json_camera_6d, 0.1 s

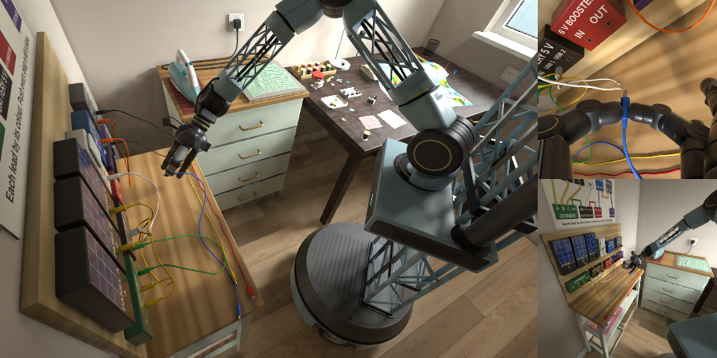R -322 -19 854, -53 85 1, -24 -16 96, 4, tips 0 -17 158, 30 95 176, 0 10 161, -30 95 176. Base. Camera 1519, 10 -66 -75
{"arm": {"position": [-0.322, -0.019, 0.854], "rotation": [-0.814, -0.504, -0.288, -0.238, -0.164, 0.957], "gripper": 0.004, "thumb": [0.000, -0.017, 0.158], "index": [0.030, 0.095, 0.176], "middle": [0.000, 0.010, 0.161], "ring": [-0.030, 0.095, 0.176]}, "base": [0.000, 0.000, 0.000]}

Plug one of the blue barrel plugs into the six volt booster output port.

{"arm": {"position": [-0.344, -0.008, 0.842], "rotation": [-0.809, -0.502, -0.307, -0.327, -0.051, 0.944], "gripper": 0.000, "thumb": [0.000, -0.003, 0.150], "index": [0.030, 0.095, 0.176], "middle": [0.000, -0.012, 0.146], "ring": [-0.030, 0.095, 0.176]}, "base": [0.000, 0.000, 0.000]}
